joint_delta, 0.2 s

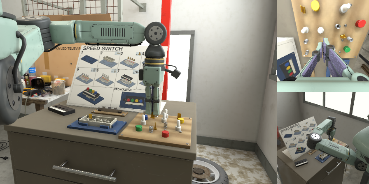R joints -43 106 85 110 74 89 12, 675 -106 43, 0 0 -100, -98 -20 0, 1. Torso joints 578. Base. Camera 81 -338 246, 88 42 -22, 44 -90 1

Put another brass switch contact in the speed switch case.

R453521474540494511501499 B500500500
